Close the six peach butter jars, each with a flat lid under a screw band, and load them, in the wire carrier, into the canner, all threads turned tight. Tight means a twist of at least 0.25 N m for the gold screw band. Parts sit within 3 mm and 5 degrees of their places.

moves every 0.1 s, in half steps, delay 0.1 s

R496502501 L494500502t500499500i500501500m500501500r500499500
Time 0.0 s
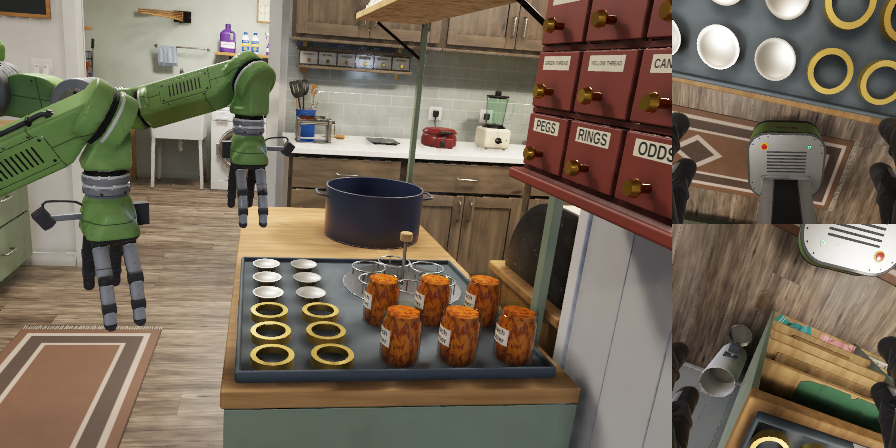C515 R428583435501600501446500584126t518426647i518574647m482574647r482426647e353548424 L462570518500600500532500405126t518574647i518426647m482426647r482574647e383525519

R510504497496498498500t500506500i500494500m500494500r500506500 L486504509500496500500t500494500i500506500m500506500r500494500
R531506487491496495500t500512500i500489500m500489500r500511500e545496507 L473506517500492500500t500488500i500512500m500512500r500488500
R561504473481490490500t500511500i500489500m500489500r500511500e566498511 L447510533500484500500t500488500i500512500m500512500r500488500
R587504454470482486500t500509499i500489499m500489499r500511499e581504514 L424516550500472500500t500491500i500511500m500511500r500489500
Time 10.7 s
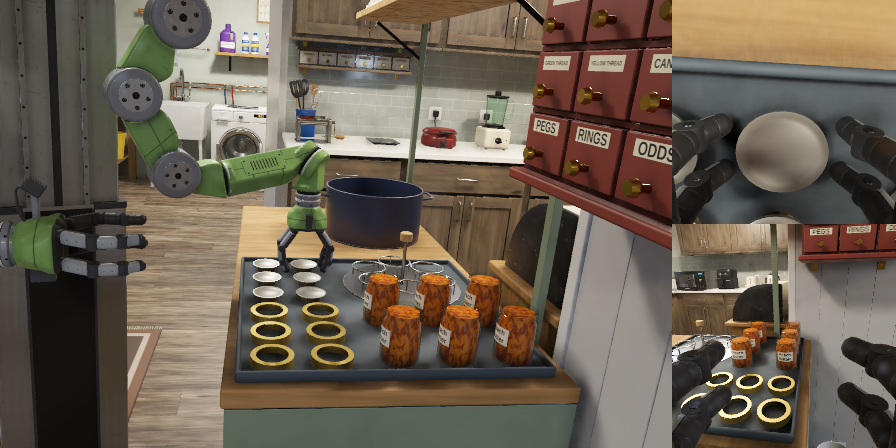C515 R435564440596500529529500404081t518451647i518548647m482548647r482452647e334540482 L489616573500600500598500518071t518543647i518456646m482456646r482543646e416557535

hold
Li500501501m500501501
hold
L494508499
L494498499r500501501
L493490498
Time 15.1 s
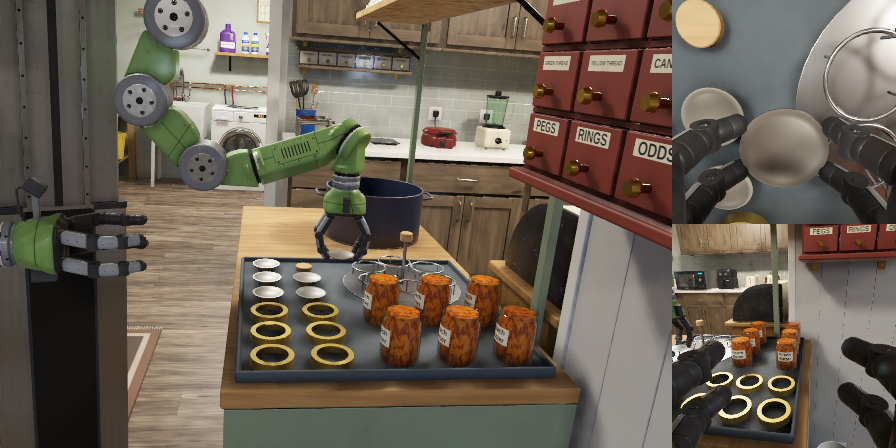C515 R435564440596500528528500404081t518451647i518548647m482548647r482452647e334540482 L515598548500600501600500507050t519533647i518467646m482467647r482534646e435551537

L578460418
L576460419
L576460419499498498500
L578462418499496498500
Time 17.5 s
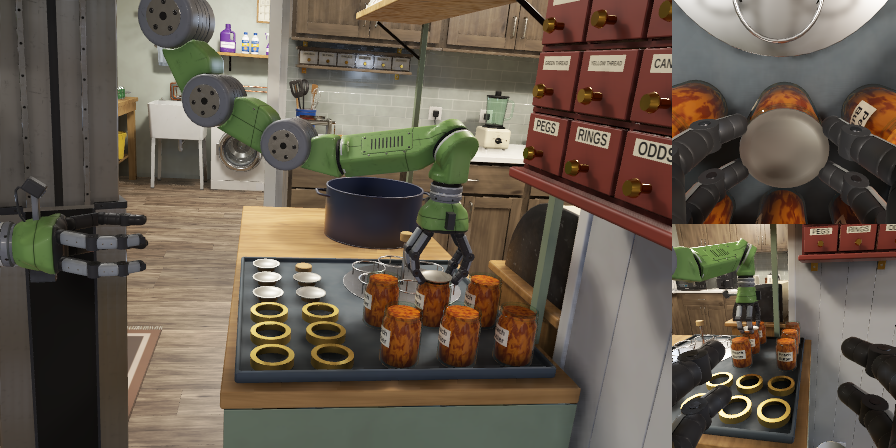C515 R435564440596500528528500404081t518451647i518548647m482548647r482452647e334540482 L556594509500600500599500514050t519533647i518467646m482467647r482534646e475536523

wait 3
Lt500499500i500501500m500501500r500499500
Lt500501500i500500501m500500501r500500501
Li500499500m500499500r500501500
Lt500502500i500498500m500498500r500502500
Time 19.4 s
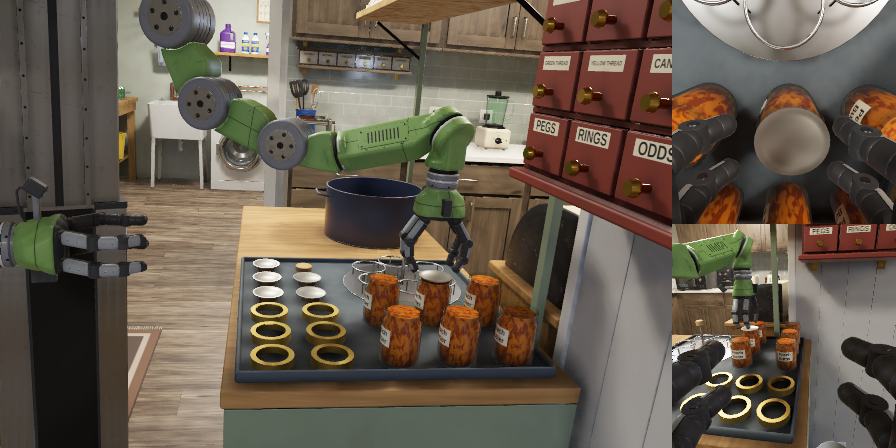C515 R435564440596500529529500404081t518451647i518548647m482548647r482452647e334540482 L553587512500600500599500513066t519541647i518459646m482459647r482541647e472536524

L402502563501506502500
L400518564501506502500
L403530562503506503500
L405542558
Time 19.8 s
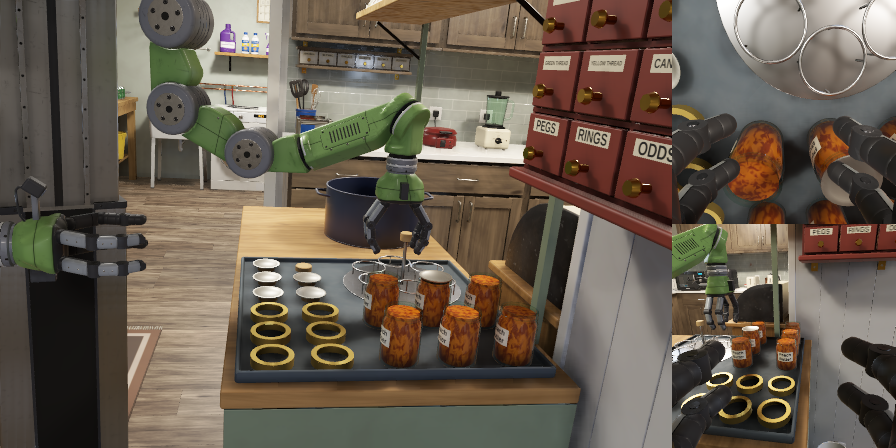C515 R435564440596500529529499404081t518451647i518548647m482548647r482452647e334540482 L531585526502600499600498508066t519541647i518459646m482459647r482541647e450545532

L408550558
L408552558
L406550559500498503500
L408550558500496503500
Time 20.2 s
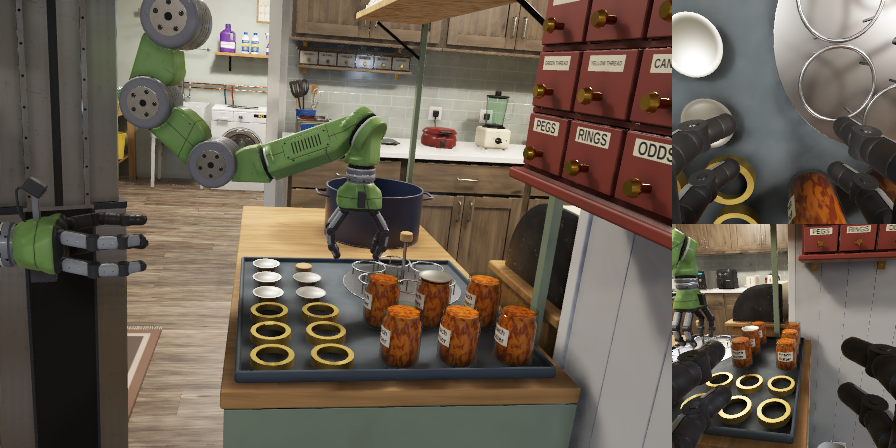C515 R435564440596500529529500404081t518451647i518548647m482548647r482452647e334540482 L513595539501600500600499507066t519541647i518459646m482459647r482541647e430552536

L415546552501496502500
L426542543501494502500
L444532533501494502500
L462522521501496502500
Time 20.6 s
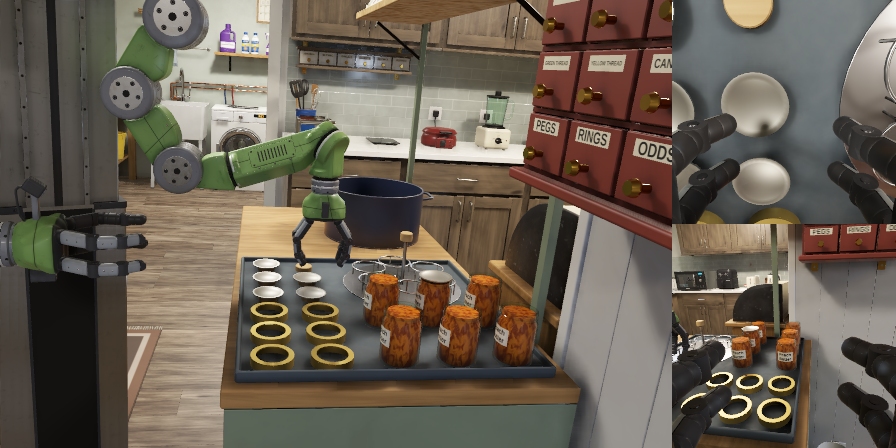C515 R435564440596500529529500404081t518451647i518548647m482548647r482452647e334540482 L496604550500600499599500511066t519541647i518459646m482459647r482541647e415555535

L478514511
L490506503503498500500
hold
L496502498500500500500
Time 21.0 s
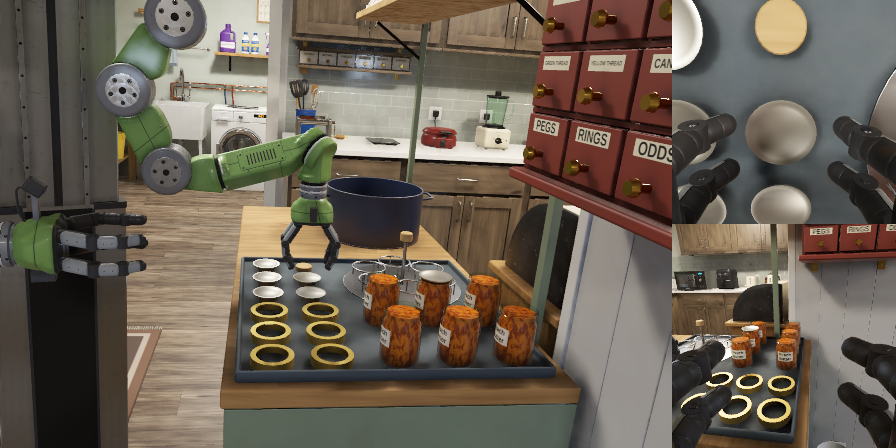C515 R435564440596500529529500404081t518451647i518548647m482548647r482452647e334540482 L493606552500600500599500513066t519541647i518459646m482459647r482541647e413556535

hold
hold
L494512492
L493524488
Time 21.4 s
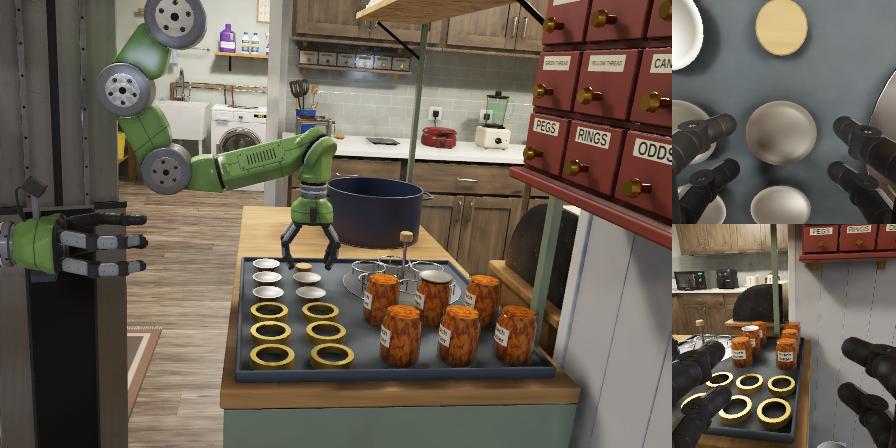C515 R435564440596500529529500404081t518451647i518548647m482548647r482452647e334540482 L493606552500600500599500513066t519541647i518459646m482459647r482541647e413556535

L494532489
L496532495
L497526497
L496516498
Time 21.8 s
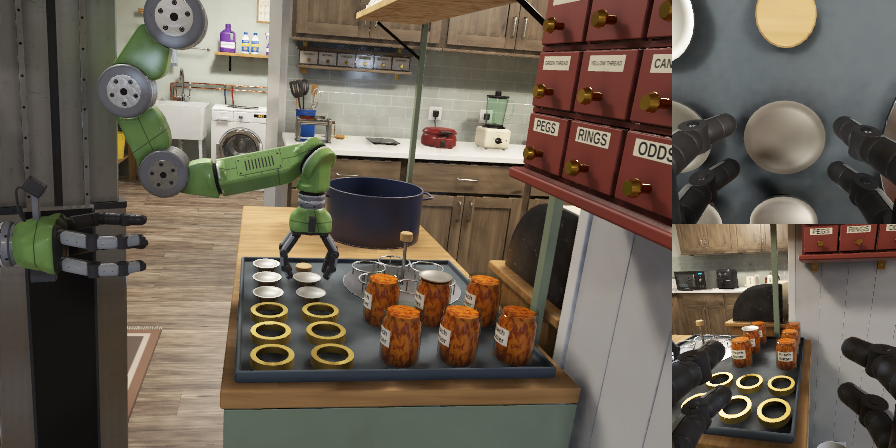C515 R435564440596500528529500404081t518451647i518548647m482548647r482452647e334540482 L492613551500600500599500513066t519541647i518459646m482459647r482541647e412557535

L496508498
L496506498
hold
hold
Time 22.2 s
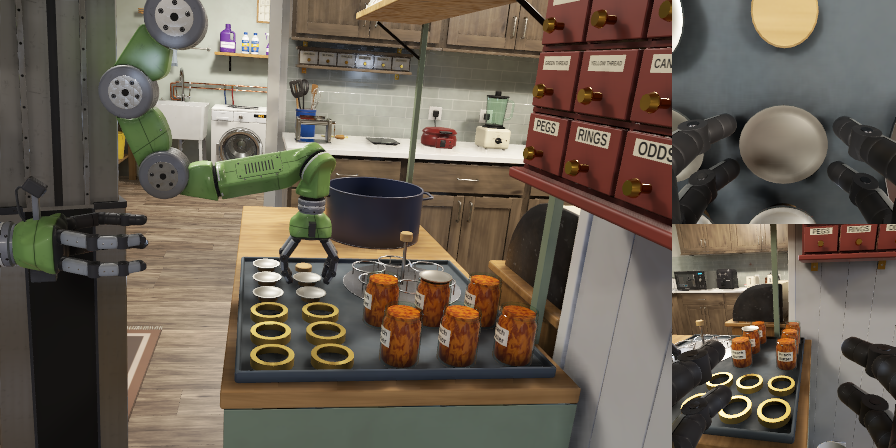C515 R435564440596500529529500404081t518451647i518548647m482548647r482452647e334540482 L492614551500600500599500513066t519541647i518459646m482459647r482541647e412558535

L496502498
hold
Lt500497500i500503500m500503500r500497500
Lt500492500i500508500m500508500r500492500
Lt500488500i500512500m500512500r500488500
Lt500499500i500502500m500502500r500498500
Lt500497499i500505499m500505499r500495499
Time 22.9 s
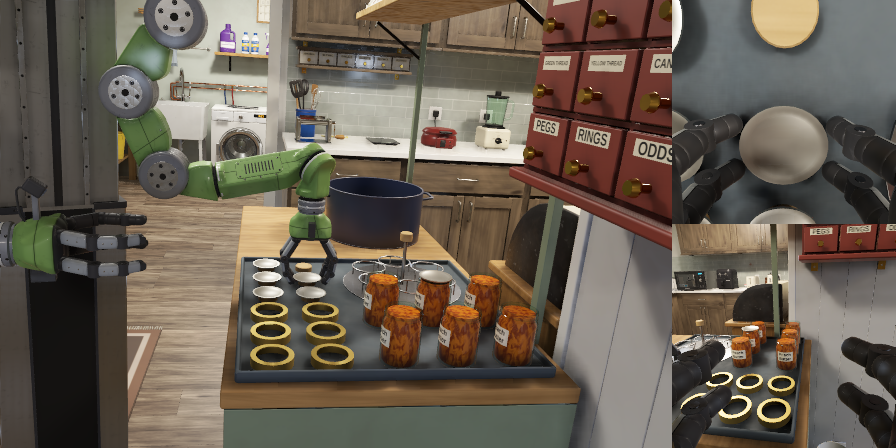C515 R435564440596500529529500404081t518451647i518548647m482548647r482452647e334540482 L492614551500600500599500513051t519533647i518466647m482466647r482534647e412558535

Lr500497499
Lt500495499i500505499m500505499r500495499
L496496498
L496490498t500497500i500504500
L496486498m500505499
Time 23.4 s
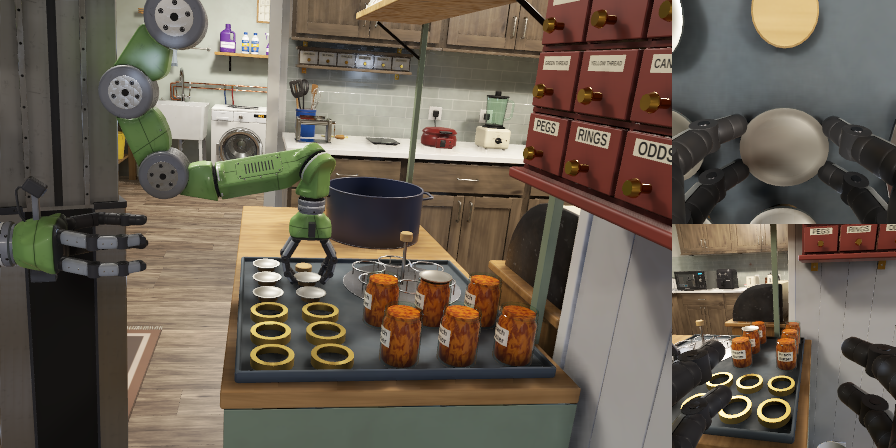C515 R435564440596500529529500404081t518451647i518548647m482548647r482452647e334540482 L492613551500600500599500513051t519533646i518467646m482467647r482533646e412557535

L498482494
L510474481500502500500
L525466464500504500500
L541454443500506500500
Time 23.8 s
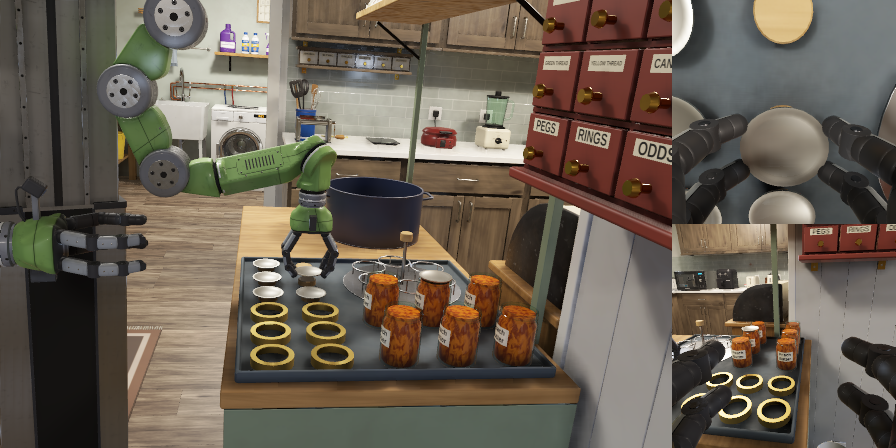C515 R435564440596500529529500404081t518451647i518548647m482548647r482452647e334540482 L494608548500600500599500512051t519534646i518467646m482467646r482533646e415556535

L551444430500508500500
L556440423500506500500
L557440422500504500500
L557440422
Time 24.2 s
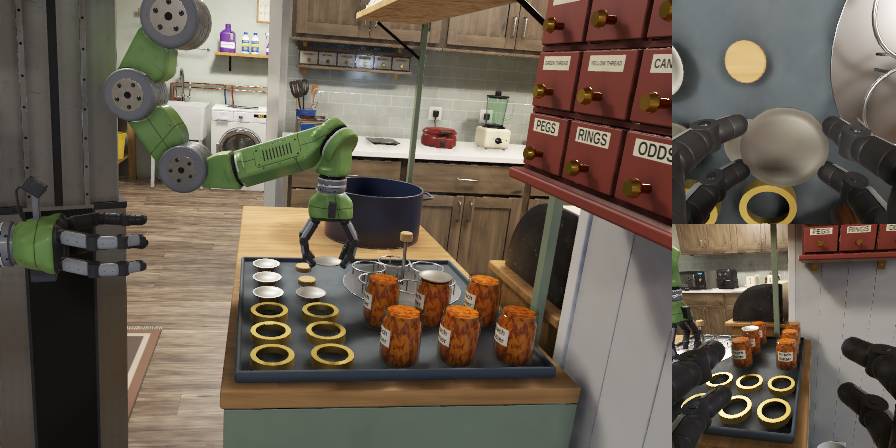C515 R435564440596500528528500404081t518451647i518548647m482548647r482452647e334540482 L506596534500600501600500508051t519534646i518467646m482467646r482533646e429552534

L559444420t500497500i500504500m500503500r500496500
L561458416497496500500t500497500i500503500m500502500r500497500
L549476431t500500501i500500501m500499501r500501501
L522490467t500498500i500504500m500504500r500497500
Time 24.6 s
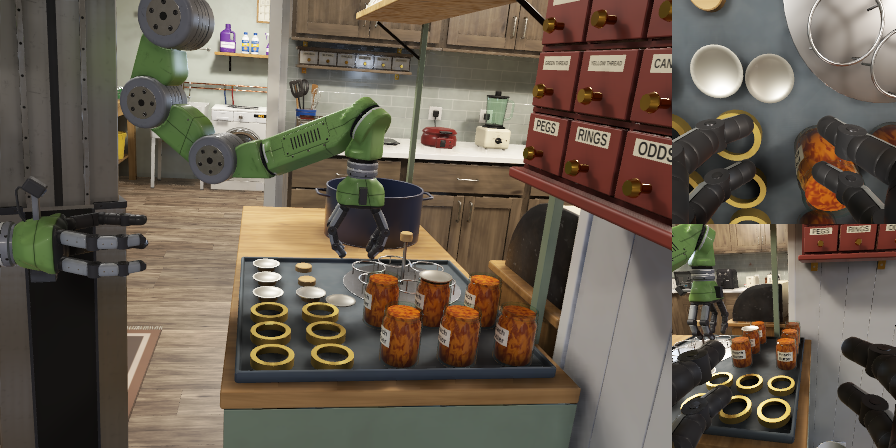C515 R435564440596500528528500404081t518451647i518548647m482548647r482452647e334540482 L520586516500600500600500509041t519529646i518472646m482472646r482528646e445545529

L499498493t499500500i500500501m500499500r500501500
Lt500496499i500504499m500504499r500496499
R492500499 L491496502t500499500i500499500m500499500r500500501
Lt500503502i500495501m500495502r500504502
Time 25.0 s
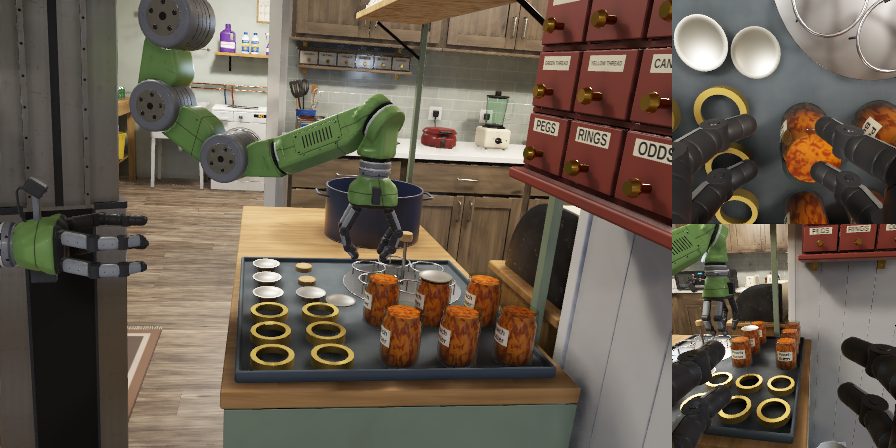C515 R435564440596500528528500404081t518451647i518548647m482548647r482452647e334540482 L522585514500600500600500509038t518528646i518474646m482473646r482527646e446545528

Lt500515504i500486503m500486504r500515504
Lt500532504i500469504m500469504r500533503
Lt500539499i500466501m500466501r500534501
Lt500531497i500467497m500467497r500532497
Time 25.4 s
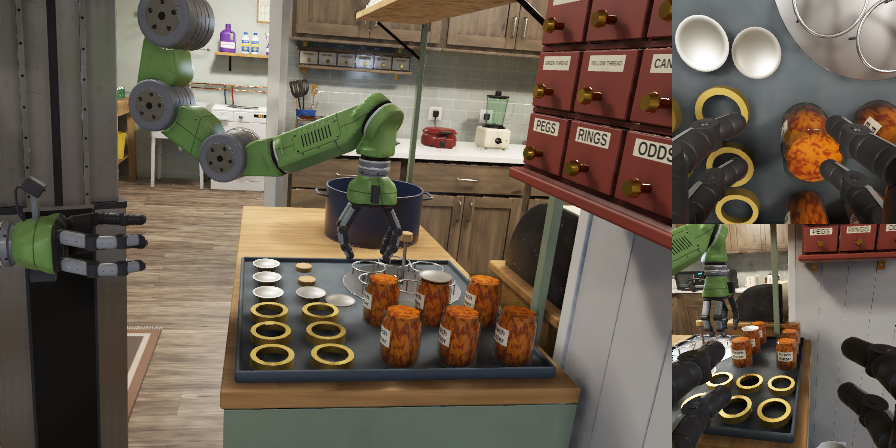C515 R435564440596500528528500404081t518451647i518548647m482548647r482452647e334540482 L522585514500600500600500509080t518550651i518453651m482453651r482549651e446545528

Lt500516496r500519496
Lt500506498i500488497m500489497
R496502498 Lt500502499
Lt500502499
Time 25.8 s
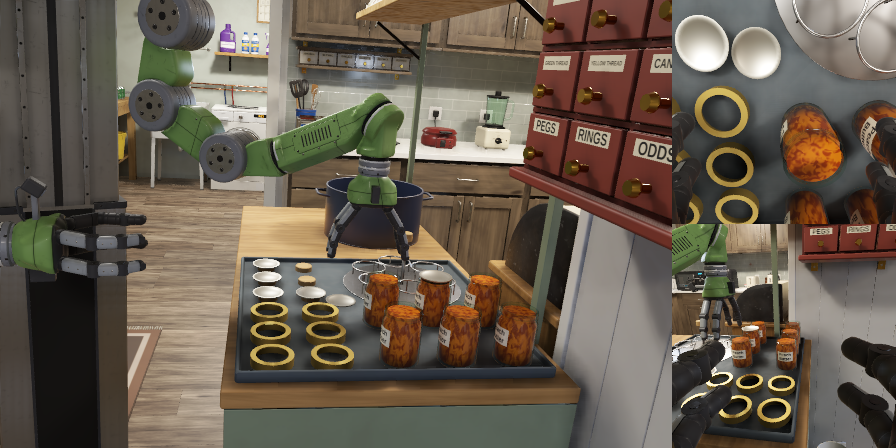C515 R435564440596500528528500404081t518451647i518548647m482548647r482452647e334540482 L522585514500600500600500509126t518573647i518428647m482428647r482573647e446545528

Lt500496500i500502500m500502500r500498500
L493500504500510500500t500487500i500508500m500507500r500493500
L489500509500526500500i500512500m500512500r500489500
L481502518500548500500t500490500i500511500m500511500r500489500
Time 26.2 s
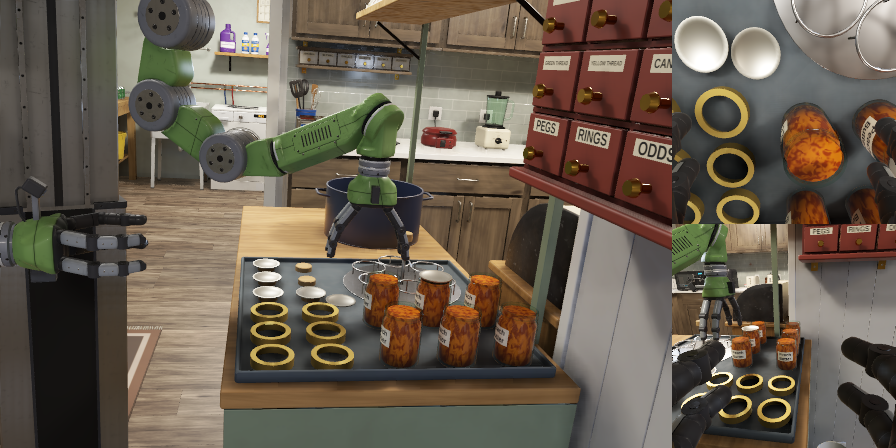C515 R435564440596500529529500404081t518451647i518548647m482548647r482452647e334540482 L522585514500600499600500506124t518569647i518429647m482430647r482571647e445545528

L473504524500568500500t500494499i500511499m500510499r500490499
L470502527502582499500t500495500i500511500m500511500r500490500
L470502530502586499500t500496500i500511500m500511500r500489500
L472504529500586500500t500495500i500512500m500512500r500489500
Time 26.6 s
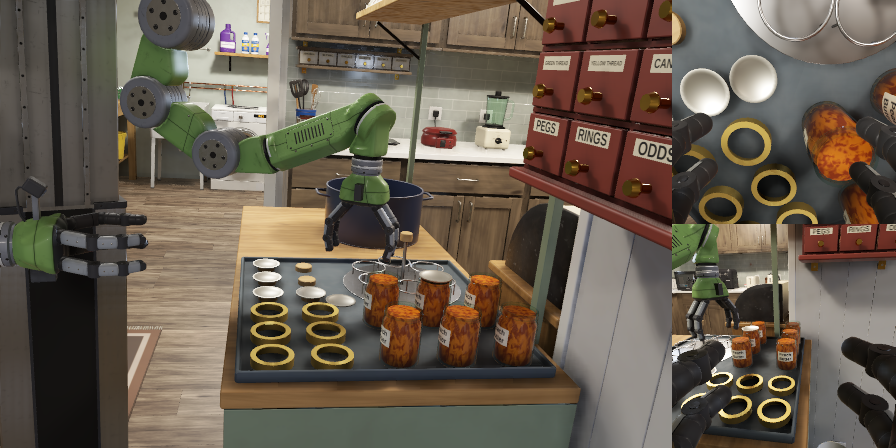C515 R435564440596500529529500404081t518451647i518548647m482548647r482452647e334540482 L517585520501600500588499452095t518556647i518445647m482445647r482556647e439543531

L472506529501586502500t500493500i500512497m500511497r500489499
L475506526503576500500t500492500i500511493m500510493r500489494
L478506521502564499500t500492500i500506496m500505496r500495498
L483506517500544500500t500492497i500503496m500503496r500496495
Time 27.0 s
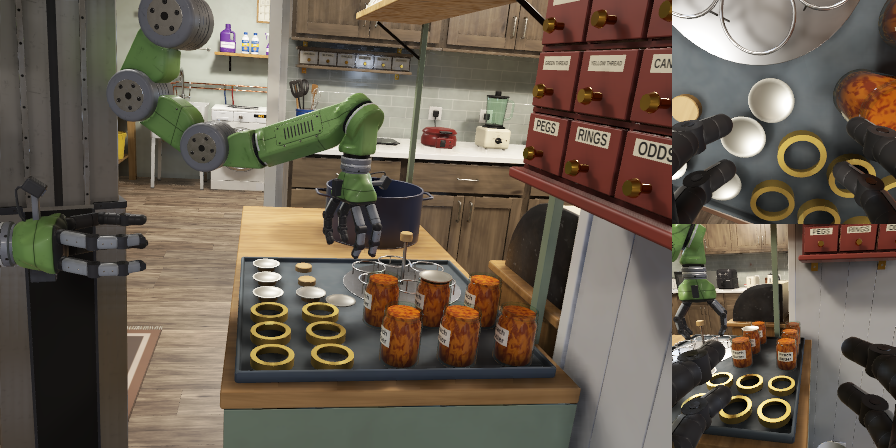C515 R435564440596500529529500404081t518451647i518548647m482548647r482452647e334540482 L513586525500600500550500414075t518550647i518458644m482458644r482543645e434541533

L486506509500528500500t500492493
L490504503500514500500t500498500i500508497m500509497r500491496
Lt500501500i500500499m500500499r500499498
Lt500497500i500503500m500503500r500497500
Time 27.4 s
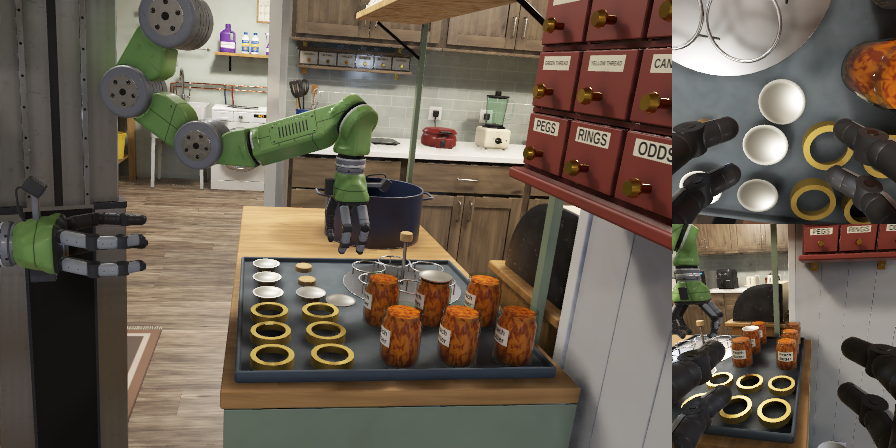C515 R435564440596500529529500404081t518451647i518548647m482548647r482452647e334540482 L511587528500600500528500404061t518542644i518464639m482464640r482536640e431541534

L496500498t500488497i500509499m500509499r500491499
L496502498t500497496i500497500m500497500r500503500
L494512499
L494526499i500492501
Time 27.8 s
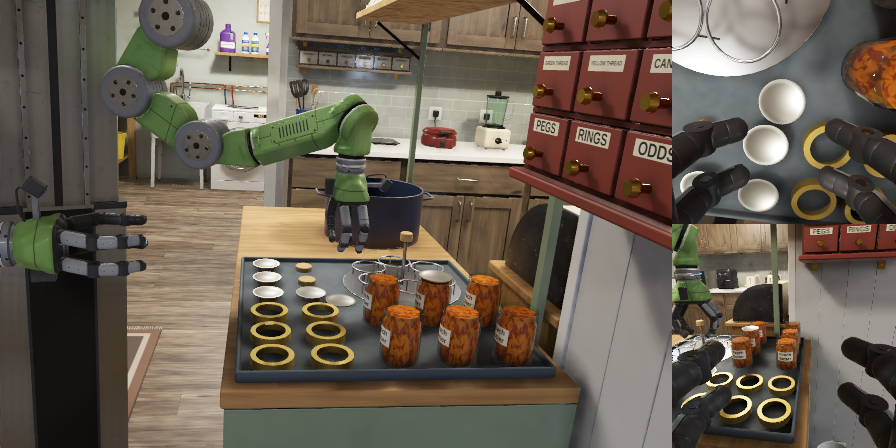C515 R435564440596500529529500404081t518451647i518548647m482548647r482452647e334540482 L511587528500600500528500404052t518535641i518467639m482467639r482534640e431541534

L494550499502502499500
L496570501502504499500t500501500r500501500
L496572501500504500500
L496564501500502500500
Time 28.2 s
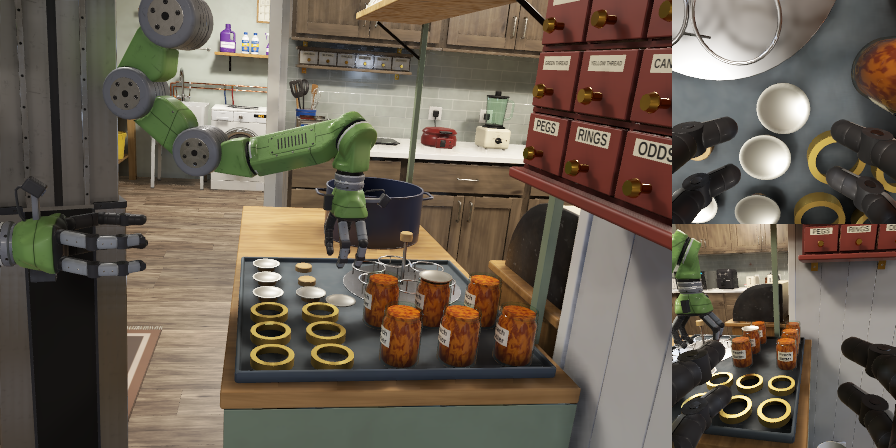C515 R435564440596500528528500404081t518451647i518548647m482548647r482452647e334540482 L511597528500600500526500404061t518538640i518461640m482461640r482539640e431545534

L496546501
L494528499
L494512499
hold
